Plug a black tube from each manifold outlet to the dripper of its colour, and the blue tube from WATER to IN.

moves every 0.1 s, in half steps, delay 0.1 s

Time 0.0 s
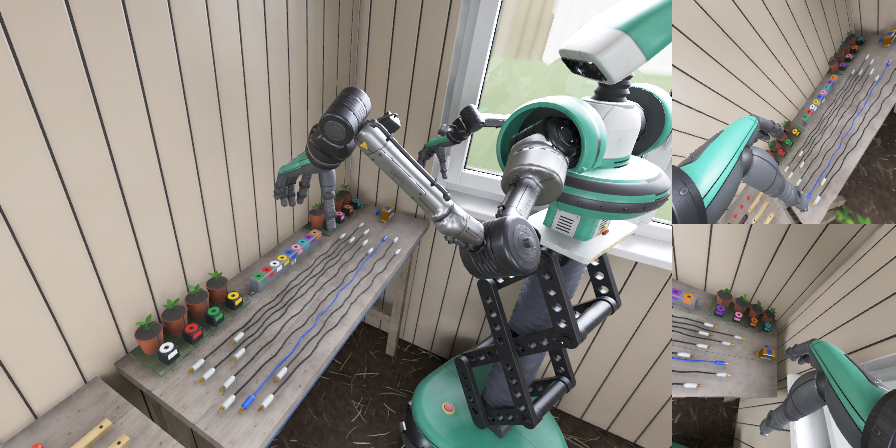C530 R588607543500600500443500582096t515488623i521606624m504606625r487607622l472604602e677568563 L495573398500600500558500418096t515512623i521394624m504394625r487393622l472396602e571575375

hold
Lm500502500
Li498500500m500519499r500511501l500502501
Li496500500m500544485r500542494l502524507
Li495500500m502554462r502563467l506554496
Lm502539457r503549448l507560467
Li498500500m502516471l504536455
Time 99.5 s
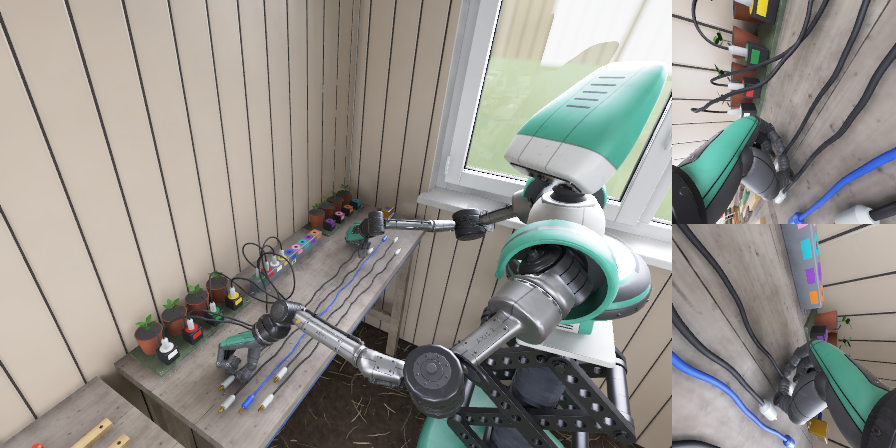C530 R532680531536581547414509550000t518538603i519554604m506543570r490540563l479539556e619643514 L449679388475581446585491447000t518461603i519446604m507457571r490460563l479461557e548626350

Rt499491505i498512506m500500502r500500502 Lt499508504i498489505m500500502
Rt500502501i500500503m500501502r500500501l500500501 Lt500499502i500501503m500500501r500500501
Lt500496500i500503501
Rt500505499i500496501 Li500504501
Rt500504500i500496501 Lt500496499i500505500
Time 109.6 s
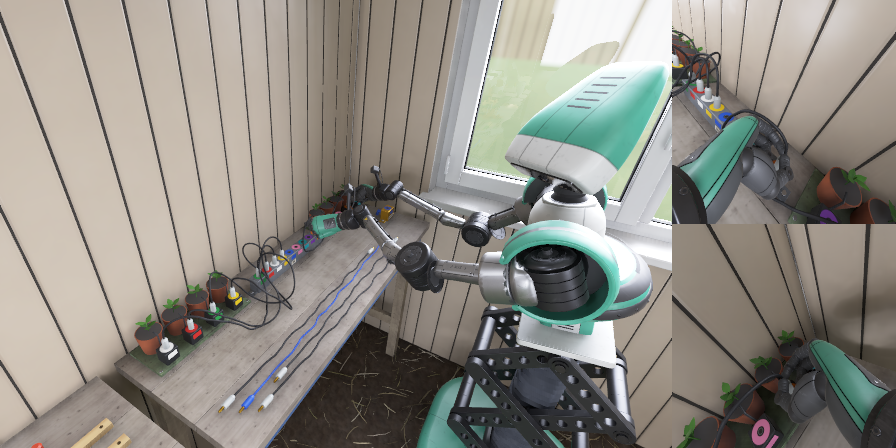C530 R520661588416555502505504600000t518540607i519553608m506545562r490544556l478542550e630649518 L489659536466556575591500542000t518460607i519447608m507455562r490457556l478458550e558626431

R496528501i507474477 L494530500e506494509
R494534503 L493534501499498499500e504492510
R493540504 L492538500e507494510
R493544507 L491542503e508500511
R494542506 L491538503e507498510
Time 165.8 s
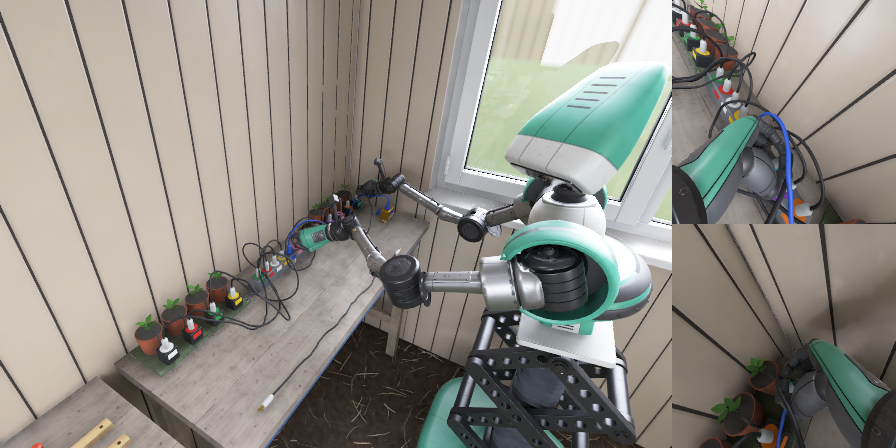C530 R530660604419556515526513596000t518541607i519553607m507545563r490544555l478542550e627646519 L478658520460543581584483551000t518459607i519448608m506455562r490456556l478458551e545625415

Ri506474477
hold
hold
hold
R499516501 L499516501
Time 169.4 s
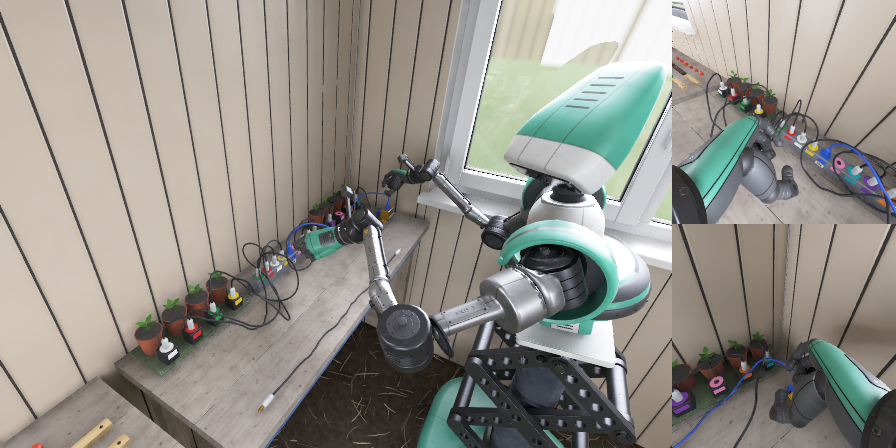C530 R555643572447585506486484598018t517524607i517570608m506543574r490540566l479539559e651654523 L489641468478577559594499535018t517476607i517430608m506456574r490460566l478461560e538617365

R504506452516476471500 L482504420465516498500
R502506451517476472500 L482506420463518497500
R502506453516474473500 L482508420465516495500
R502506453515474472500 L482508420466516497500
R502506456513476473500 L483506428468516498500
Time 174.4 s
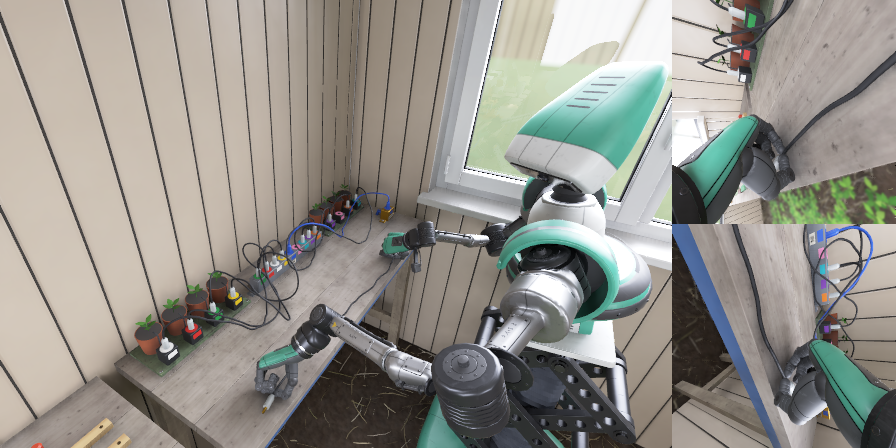C530 R561680516523581554405507529000t518539602i519554603m507543570r490540563l479539557e648659515 L473679377488581443595492468000t519461603i519446603m507456570r490460562l479461556e553608334

Rm500500497r500500497l501501498 Lt503478485i505521486m500500497r500500497l500500498
Rt504522485i505478486m500500497r500500497l500501498 Lt503477483i505523484m500500497r500499497l501499498
Rt504522483i505477484m500500497l500500498 Lt504476482i506524483m500500497l500499498
Rt505523482i506476483m500500497r500501497l500500498 Lt504475480i506524481m500500497r500499498l500499498
Rt505524481i506475482l500501498 Li506525480m500499498
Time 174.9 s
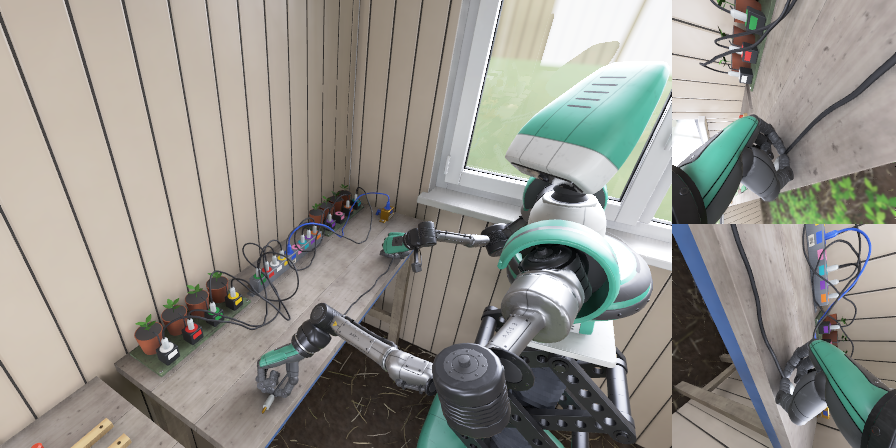C530 R561680515522581554404507529000t517541604i519555605m507544565r490540559l479540553e648659515 L473679377487581443594492468000t518460605i519447606m507456565r490459558l479459553e553608334

Rm500501498 Lt504474479r500499499l500499499
Rr500501499 Lm500499499l500499499
Rm500501499l500501499 Lr499499499
Rr499501499 Lr499499499
Rr499501499
R503508503 L500508494
R503504503r500501500 L499504496r500499500
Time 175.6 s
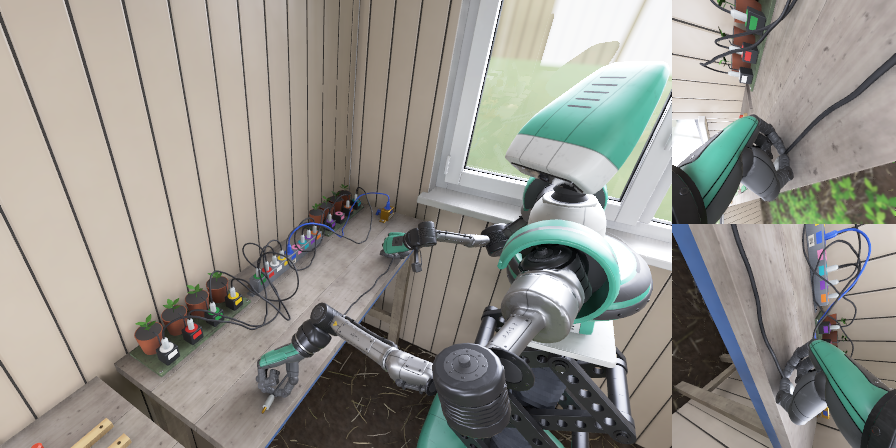C530 R561680515522581554404507529000t517541604i519555605m507545563r490542556l478542551e648659515 L473679377487581443594492468000t518460605i519446606m507455563r490458556l478458551e553608334

R503496503 L499494496i506526479
R503484503 L499484496
R503470503t505525479i506474480 L499468496t504474478
R501456501t504523482i505476483m500501499r500501499 L500456497t504476481i506524482r500500499l500500499
R501456501t504519486i505479487m500501498r500501498l500501499e483488511 L501454499t503478483i505523483
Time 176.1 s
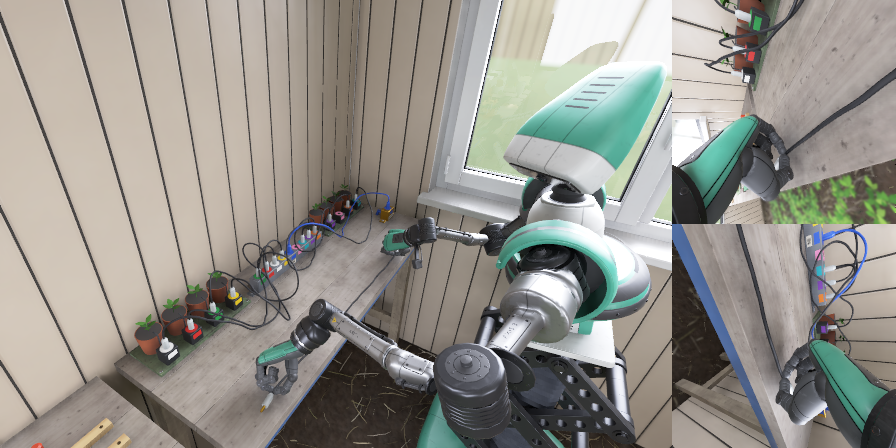C530 R561675515523581554405508529000t517541606i519554607m507545562r490543556l478542551e646658516 L473674377488581443594492468000t518460606i519447607m507455563r490457556l478458551e554606333

R501460501t503516489i504482490 L500460500t504475479i506525480
R501474501t503519486i504481487 L499472499t505472475i507526476
R501486501t504522483i505479484m500500501r500500501l500499501 Ll501500501
R501496501t505525480i506477481
Rt505527478i506475479l501499501
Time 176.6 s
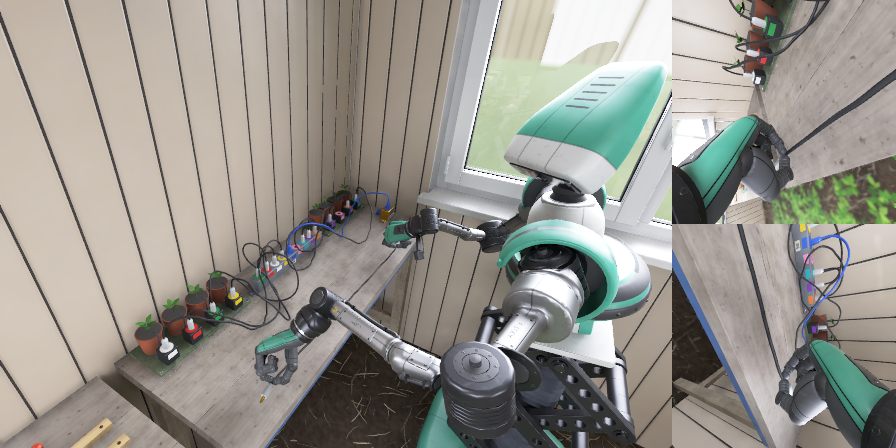C530 R561668515523581554405509529000t517539606i519553607m507546561r490544555l477542550e644656517 L473668377488581443594491468000t518461607i519448608m507455563r490457555l478458551e555605332

Rt506528476i507474477
Rm500499501
hold
hold
hold
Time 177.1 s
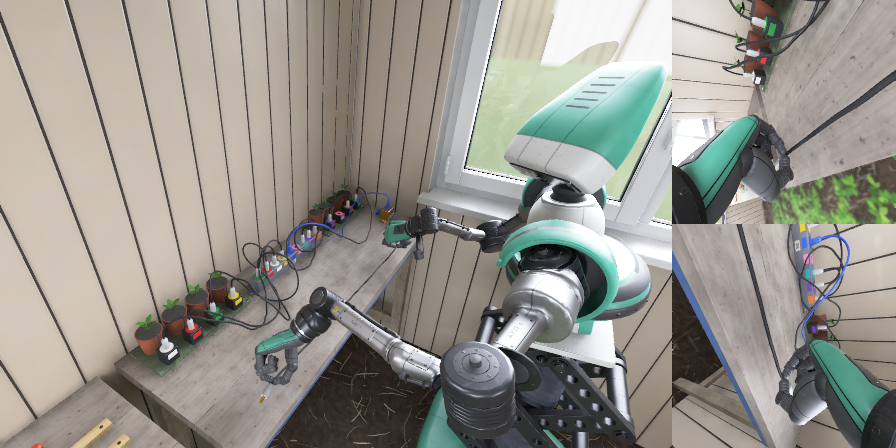C530 R561668515524581554405509529000t517540606i519553607m507545563r490544556l478542551e644656517 L473668377488581442594491468000t518461607i519448608m507455563r490457555l478458551e555605332

hold
R498484510496504507500 L503480514507496502500
R494462520491508514500 L509460533514490503500
R488440528488514522500 L515440553523486506500e494486503
R485430534485518525500t505525480i506476481m500501499 L519430565528482509500t504474479i506524480
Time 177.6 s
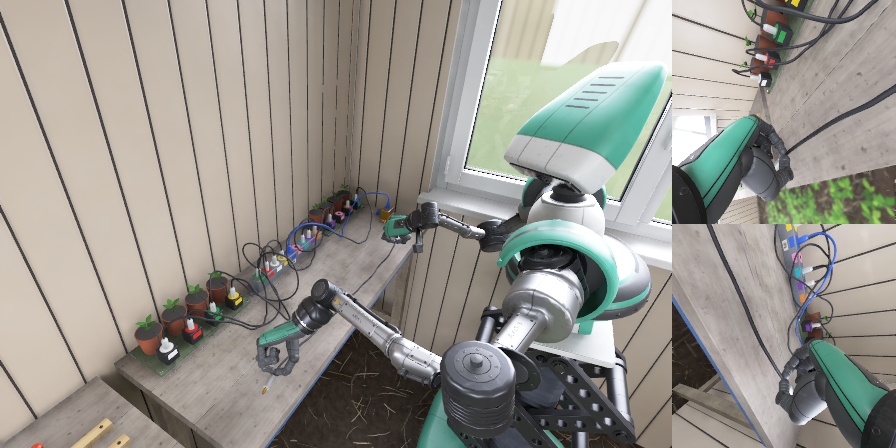C530 R560662519519585549406502534000t517540606i519553607m507545563r490544556l478542551e643656518 L475661383489585449596496473000t518461607i519447608m507455563r490457555l478458551e554603333

R484426535484520527500t504522484i505479485m500501498r500501498l500501499 L518424574530480510500t503478484i505521484m500499498r500499498l500499499
R482428536485520528500t503518488i504482488m500501498 L518428577530480508500t502481487i504518487
R482440536485520528500t502515490i503485490 L517436578531480509500t501484490i503515490r500499499
R481452538484518529500m500500501r499500500 L517446578531480509500m500500501r500500501
R481462538484518529500l500499501 L514456581531480509500m500501501l500501501
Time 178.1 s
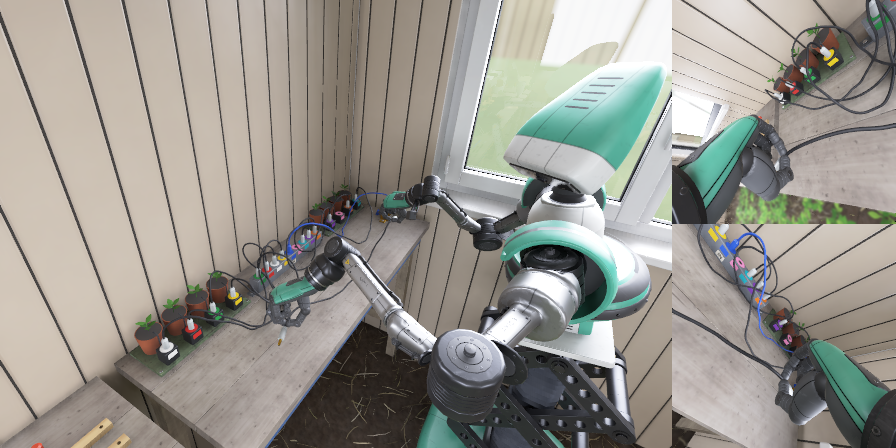C530 R555646527504594534415486550000t517539607i519552608m507546561r490544554l478543550e638654518 L480645403488595472599510491000t518461607i519448608m507454561r490456555l478457550e550603338

R479468539485520528500m500499501r500499501 L513462582531480509500m500501501
R479472539485520528500t502516490 L510472585531480509500
R478476538485520528500 L510480585531480509500l501500500
R479482539484520529500m500500501l501500500 L508486586532480510500t502484489
R479484539484520529500 L508490586532480510500e475512552
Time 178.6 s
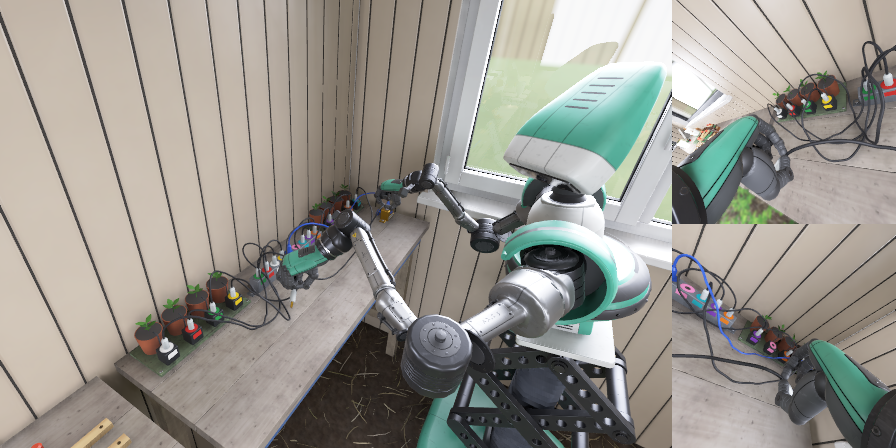C530 R548640537485597522430474567000t517539607i519552608m507545562r490543555l478542551e636655515 L482638425483598497598517513000t518461607i519448608m507455562r490456555l478458550e542607349

R479486539484520529500 L508492589531482509500m500500501
R479488539485520528500 L507492591531482509500
R478494538484520527500t502517489i503484489 L508498589532480510500
R477494539485520528500t502516490i503485490e494504494 L507496588532480510500
R477492539484520529500e500500506 L507494588532480510500t502483488i504516488
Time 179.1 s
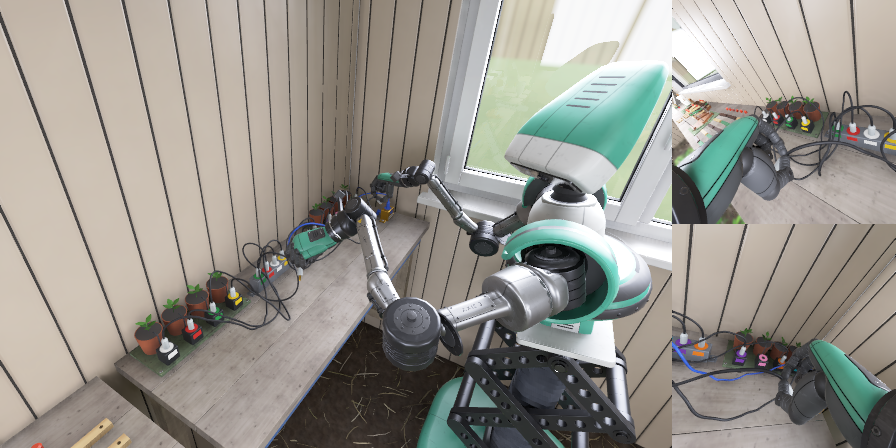C530 R543637545467594513448471580000t517539607i519552608m507545563r490543555l478542551e635656513 L483636447474595518593519532000t518461607i519448608m507455563r490456555l478458550e538610362

R478494541484520529500e505496514 L507494591532480510500t502484490i503515490
R478492541484518529500e501496504 L508494589532480510500
R479496539485518528500e494500494 L508496589531480509500t502483488i504516488
R478498538485520528500e496500499 L507494588531480509500t502484489i504515489
R475502538484520529500e500498506 L505498589532480510500e504512579
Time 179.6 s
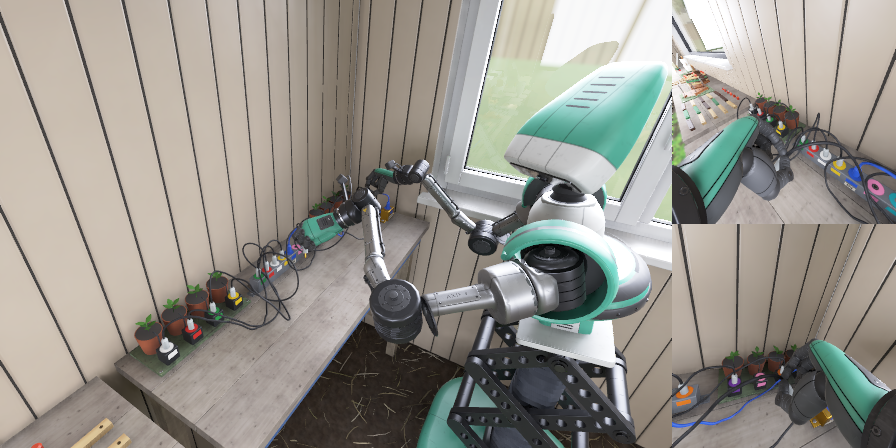C530 R535636556445583508473473592000t517539607i519552608m507545563r490543555l478542551e635655513 L485635473461583539583513555000t518461608i519448608m507455563r490456555l478458550e535617385

R474506539484520529500e499498501 L504502588532480510500
R475514538484520529500e500498503 L504512588532482510500
R475526538484520527500e503500503 L500530581531482509500
R472540538484518527500e501504496 L494550572528482509500t502482488i504516488
R471560533487516524500e506504497 L490568559524484507500t503480486i505519486
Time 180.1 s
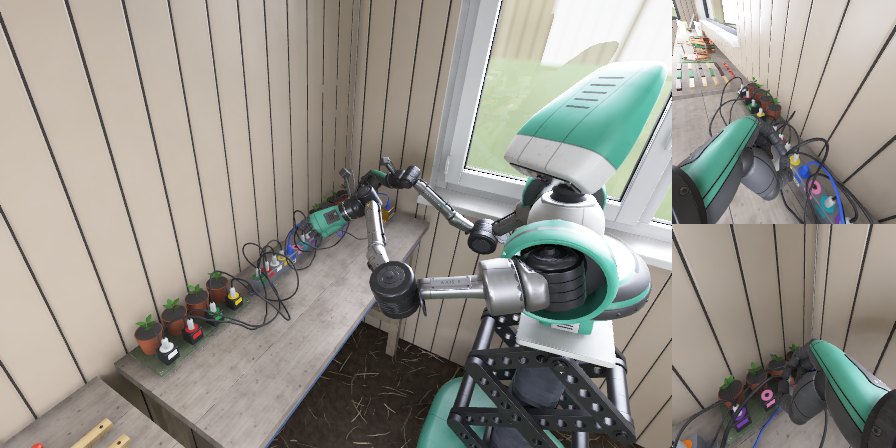C530 R528641566427568508495482598000t517539607i519552608m507545563r490543555l478542551e635655514 L484639494447567552571502570000t518461608i519448608m507455563r490456555l478458550e539621404

R471572528490514521500t503519488i504483488e507506496 L488574548521488507500t503477483i505521483
R477566522491512517500t504522485i505481485e503506492 L488566534517490506500t504475480i506523480
R484552515493508513500t504524482i505479483 L490552524513494504500t504472477i506525478
R493528507 L494530511507496502500t505470474i507526475
Rt503520486i504482486m500500499r500501499 Lt504473478i506524478m500500499
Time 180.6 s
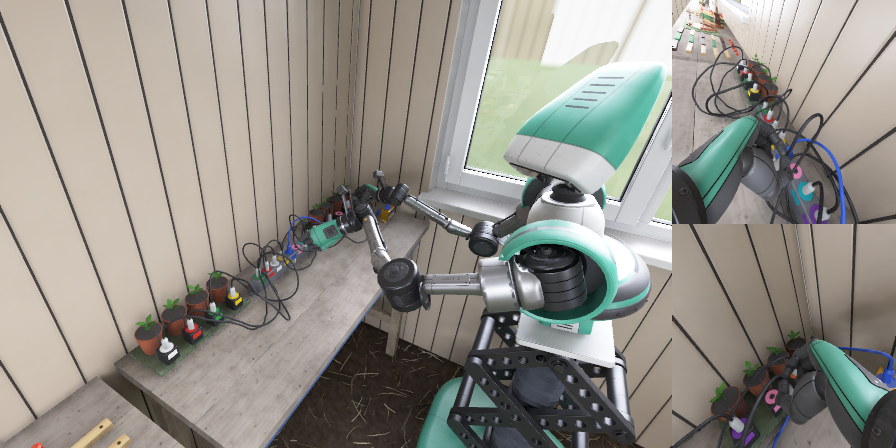C530 R522655572420559510505489599000t517539607i519552608m507545563r490543555l478542551e635656512 L482654503440558556566496575000t518461608i519448608m507455563r490456555l478458550e545627413

R501500499500502500500t502516490i503485490 Lt503477482i505522482m500499498r500499499l500499499
Lt502481486i504518486r500499498
Lt502484489i503515489r500500499
Rr499500500 L500500500l500501500
R496498499 L499498501m500501501r499500501l500501501
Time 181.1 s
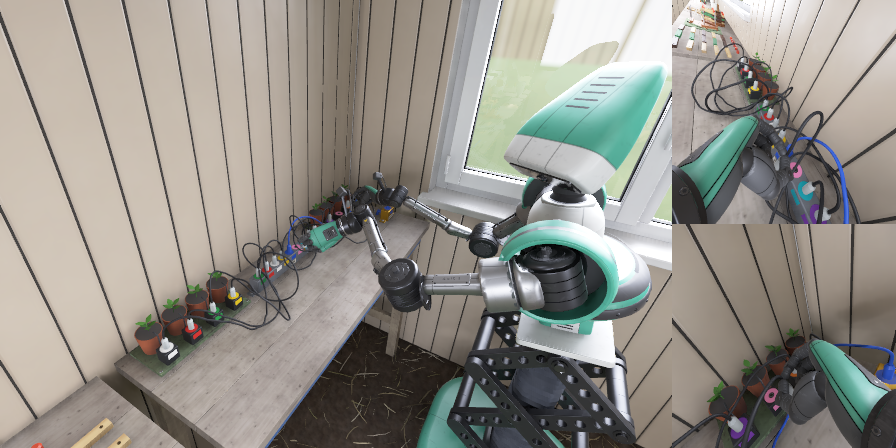C530 R523655572420559511506489599000t517539607i519552608m507545562r490544555l478542550e635656512 L482654503440558555565496575000t518461608i519448609m507454561r490456554l478457550e545627413

R479498501499500504500m500500501e488488511 L491496508503500500500
R459500504496498507500e477476519 L483492517507500499500r500500501l501500501
R449502505496498507500e469472516 L474494525507500499500m500500501
R450500503496500507500t503519487i504483487r500500501e467474512 L473498529507500499500
R467500501t503521485i504481485 L473504526
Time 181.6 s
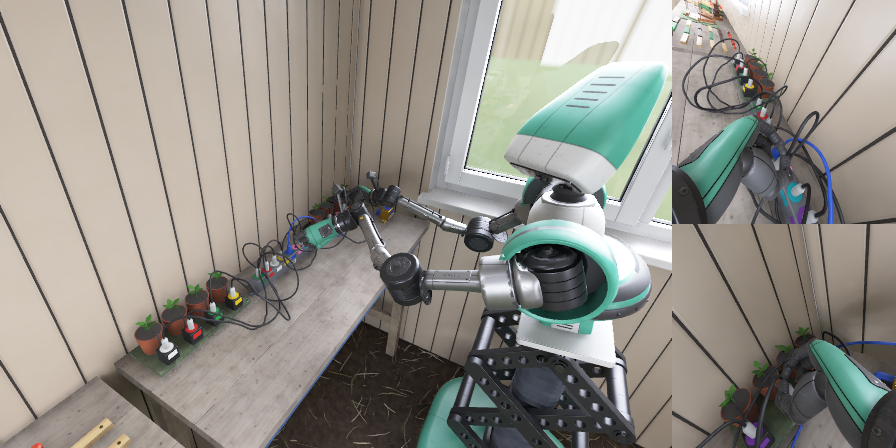C530 R513655572417555509506492600000t517539607i519552608m507545563r489544555l478542550e629651515 L477653508440556558565492575000t518461608i519448609m507455562r490456556l478458551e547624419

R489500503499500501500t504524482i505478482 L477508522t502481487i504518487
R499504501t503521486i504481486m500500499r500500499 L484508512t502484489i503515489
R499510504t502516489i503485489e504494510 L493510504
R497512503t503516490i503485490 L496512499
R499512501 L497514500
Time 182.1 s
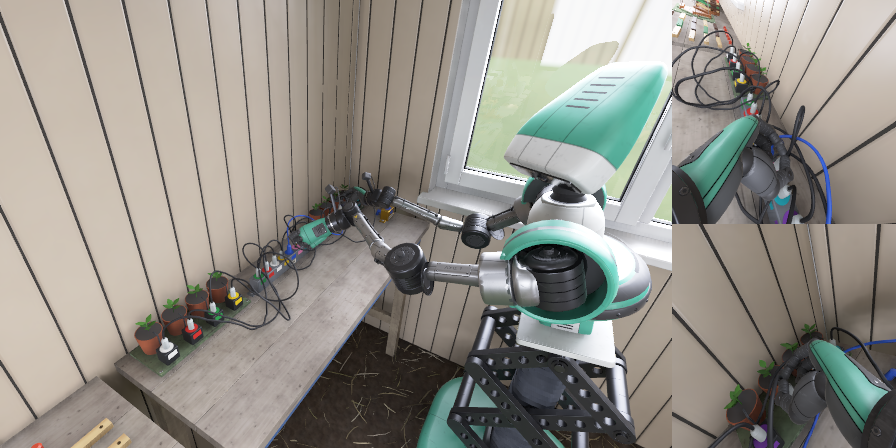C530 R511657573417555509506493600000t517539607i519552608m507545562r490543555l478542550e628650516 L473655511440555558565491575000t518461608i519448609m507455563r490456556l478458551e550623424

R500514500 L500516500
R500516500m500500501 L500514500
R500518500t503519487i504483487 L500516500
R500518500t504522485i505481485 L500518500t502481487i504518487
R500516500t504524482i505478482 Lt503478484i505520484
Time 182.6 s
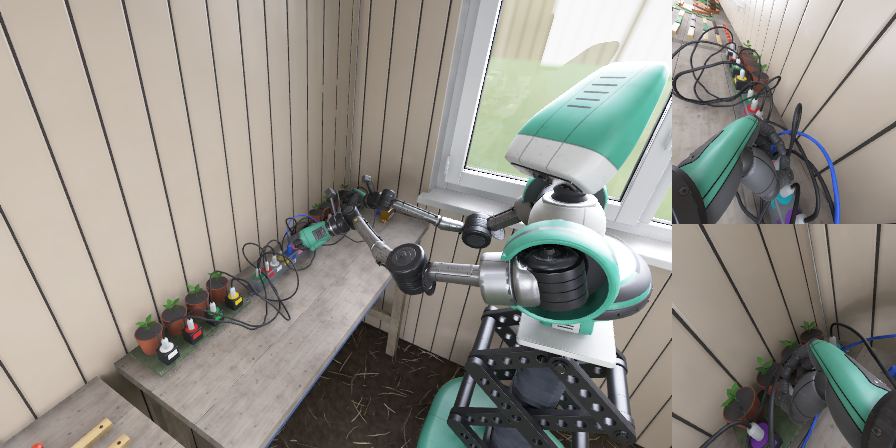C530 R511659573416554509506493600000t517539607i519552608m507545563r490543555l478542550e628650516 L473658511440555559565491575000t518461608i519448608m507455563r490456556l478458551e551624425

Rt505526479i506476480 L497510500t503475482i505522482
Rt506528476i507475477 Lt504473479i506524479
Rt506529475i507474476 Lt505471476i507526476
R499514501 Lt505470474i507527475
R497520500 L496514501
R496526501 L496522501
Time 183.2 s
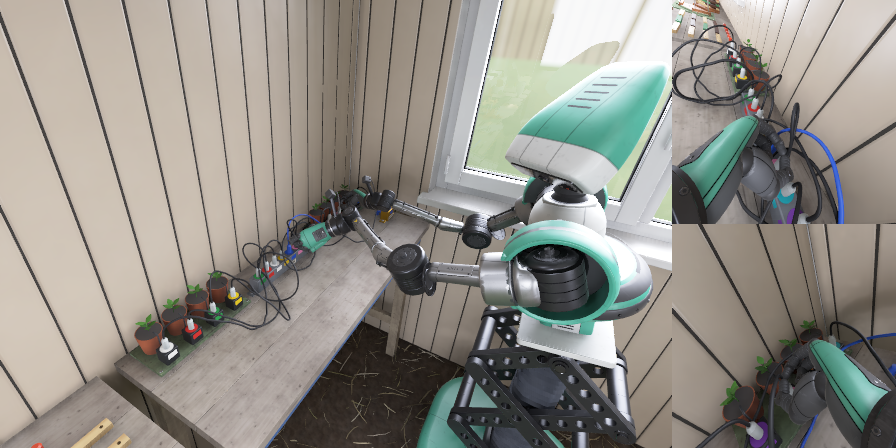C530 R511659573416554509506493600000t517540607i519553608m507545563r490543555l478542550e628650515 L473659511440555559565491575000t518461607i519448608m507455563r490456556l478458551e551624425

R494534503 L496528501i507527475
R494538503 L494532503
R493538504 L494536503
R494542506 L491538503
R494544506t506528476e503500503 L491538503
